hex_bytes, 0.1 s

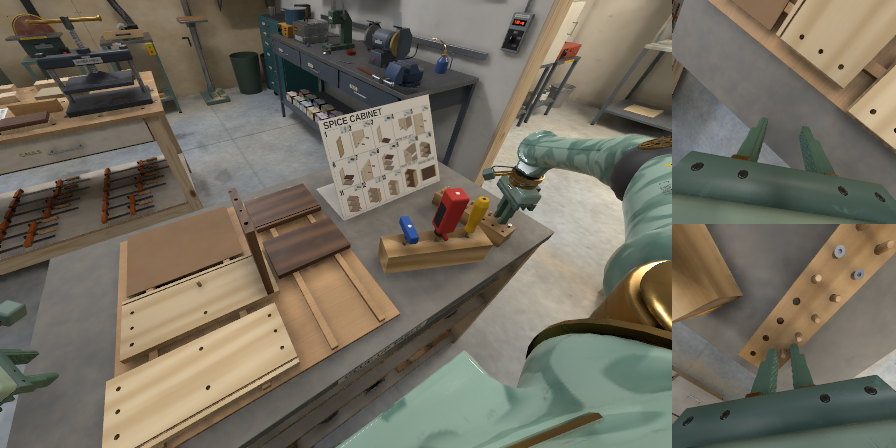R 473 508 536, 1 100 0, 3 0 100, 18. L -504 477 133, -17 93 33, 78 33 -53, 45. Base. Head -30 45. Camera 1429, 0 71 71, 100 0 0

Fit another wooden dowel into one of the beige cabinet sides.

7FD800808800800800D6180080080080080080097D800800800800800
